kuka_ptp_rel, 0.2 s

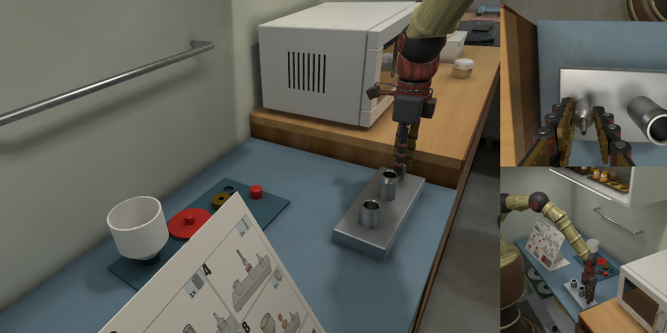R joints 68 39 30 71 0 40 124, 278 -616 79, -1 1 -100, 21 98 1, 24. Torso joints 254. Base. Camera 339 135 524, 34 -78 -53, -93 -35 -8

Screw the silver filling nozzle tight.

PTP_REL {A1 0.03, A2 -0.05, A3 0.08, A4 -0.05, A5 0.09, A6 0.00, A7 24.13}
GRIP(18.1)
